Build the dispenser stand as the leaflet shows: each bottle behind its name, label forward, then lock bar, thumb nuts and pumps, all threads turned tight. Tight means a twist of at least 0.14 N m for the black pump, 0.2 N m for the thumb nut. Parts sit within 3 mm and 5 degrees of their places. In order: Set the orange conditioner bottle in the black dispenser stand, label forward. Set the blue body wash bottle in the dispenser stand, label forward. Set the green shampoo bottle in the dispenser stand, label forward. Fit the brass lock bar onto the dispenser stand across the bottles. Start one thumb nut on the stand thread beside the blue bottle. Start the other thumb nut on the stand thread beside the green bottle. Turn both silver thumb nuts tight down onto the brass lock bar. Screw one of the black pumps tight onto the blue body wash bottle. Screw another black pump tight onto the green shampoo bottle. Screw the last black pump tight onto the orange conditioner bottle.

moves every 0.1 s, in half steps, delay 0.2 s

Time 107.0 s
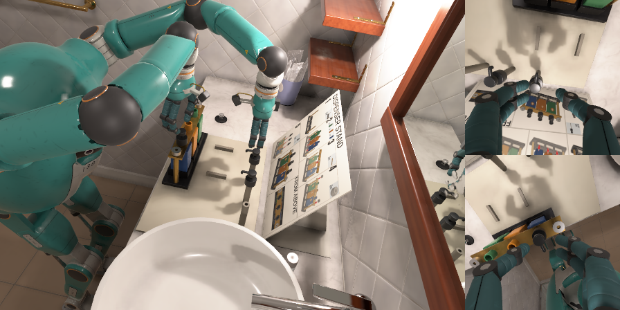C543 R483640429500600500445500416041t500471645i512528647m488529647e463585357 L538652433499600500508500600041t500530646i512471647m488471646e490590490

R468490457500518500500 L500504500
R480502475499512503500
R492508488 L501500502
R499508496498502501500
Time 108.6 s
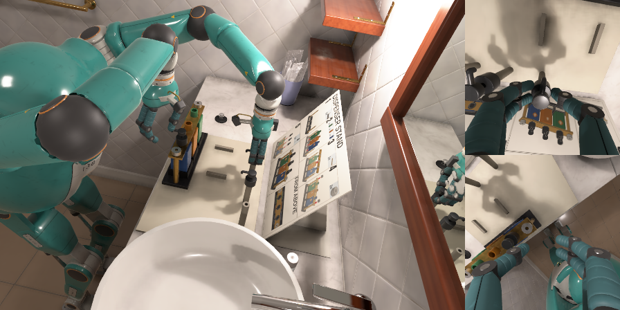C543 R473638416500600500430500429042t500470645i512529647m488529647e455581343 L539666431500600500508500600025t500521646i512480647m488479647e492596488

Lt500474488i500517493m500517493
Lt500467483i500524490m500524490
Lt500469483i500524490m500524490
R500500500 Lt500470484
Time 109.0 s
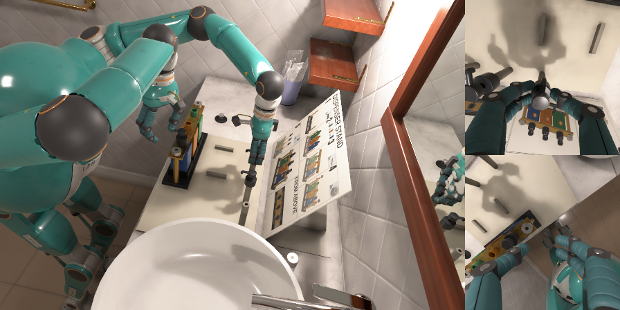C543 R473638416500600500430500429042t500470645i512529647m488529647e455581343 L539666431500600500508500600022t500519645i512480646m488480646e492597488

hold
Li500525490m500525490
L500500500
L500478500
L500448500
L500420500e485462489
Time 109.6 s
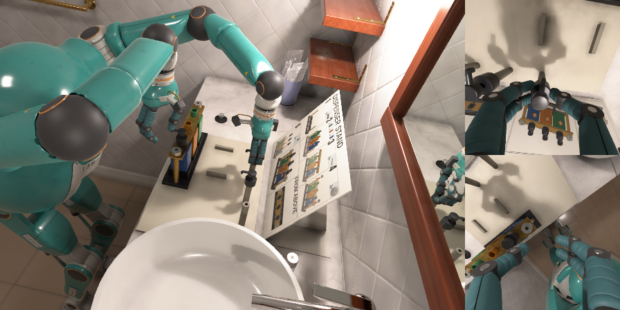C543 R473638416500600500430500429042t500470645i512529647m488529647e455581343 L539666431500600500508500600021t500518645i512480646m488480646e492597489

L498408501
R503504501500498500500 L498420501
R513508498500492500500 L497436502
R538512496500478500500 L486460512
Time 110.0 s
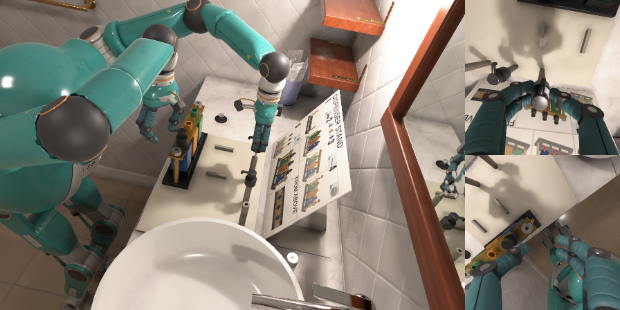C543 R473638416500600500430500429042t500470645i512529647m488529647e456581343 L539651431500600500508500600021t500518645i512480646m488479646e490590487

R565512492500464500500 L468472524
R585516490500452500500e526534509 L445478540
R596520488500446500500e526534514 L426480555
R600522487500442500500 L416480562
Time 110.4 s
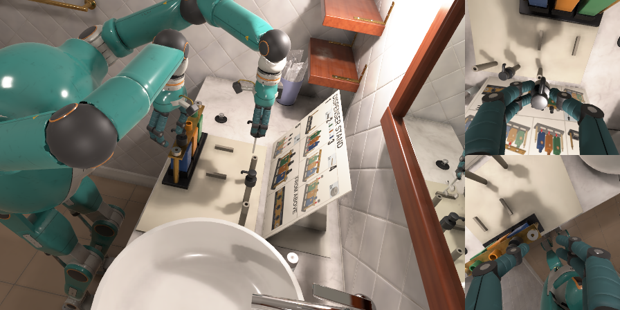C543 R481640415500600500442500418042t500470645i512529647m488529647e459585344 L535640434500600500508500600021t500518645i512480646m488479646e487585490

R599524488500442500500 L416482562501502502500
R600524490502442499500 L416482562
R601524489501442497500 L416482562
R599522488499442498500 L416482562
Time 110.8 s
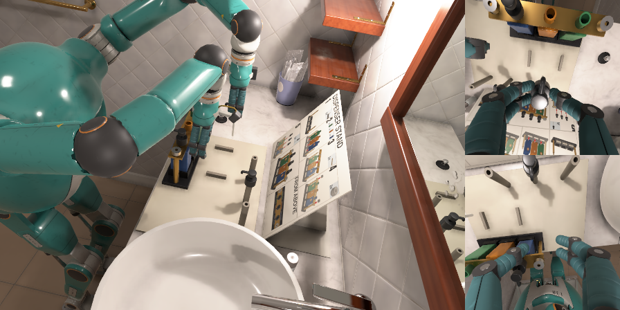C543 R503644412499600500480500402042t500470645i512529647m488529647e465594348 L519636446501600500509500600021t500518645i512480646m488479646e479578510

R596522488500444500500 L418482561
R583520490502452499500 L430484553
R568518493501460497500 L442488542
R543516495501474497500 L460496527501502502500
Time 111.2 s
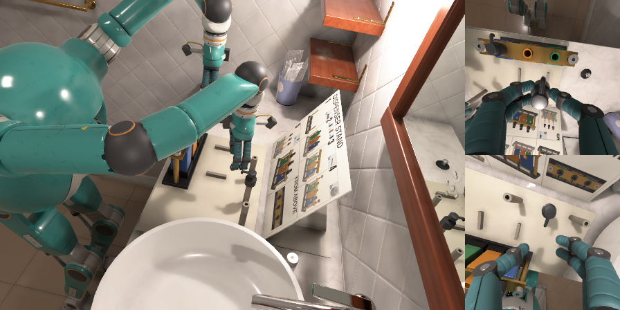C543 R524649410499600500523501403042t500470645i512529647m488529647e471602358 L500632460501600500509500600021t500518645i512480646m488479646e470577528

R521516498499486498500 L479502515
R507510500499494498500 L492502506
R503504501 L498500501
R500500500
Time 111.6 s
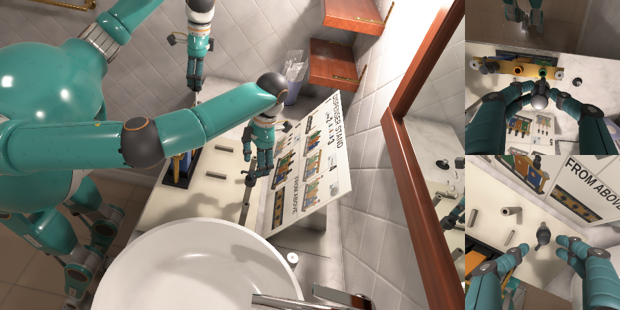C543 R534653408499600500543501410042t500470645i512529647m488529647e474606366 L491631467500600500510500599021t500518645i512480646m488479646e464578536

hold
R500502500 L500502500498498501500
R501516502500498500500 L501512502495494503500
R502530506 L502524503495490506500
R502538506 L502540503496494505500
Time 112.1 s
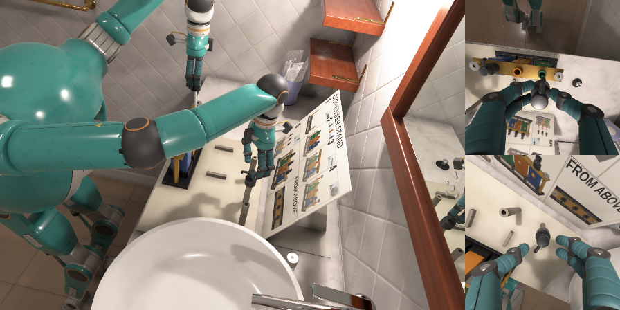C543 R535654408500600500543500410042t500470645i512529647m488529647e474606366 L491631467500600500509500600021t500518645i512480646m488479646e464578536

R501540502t500503500i500496500m500495499 L501554502497498502500
R499536498t500511500i500488500m500487499 L500560500
R500526500t500504501i500495500m500494500 L500558500
R500516500t500504500i500495500m500495500 L500548500
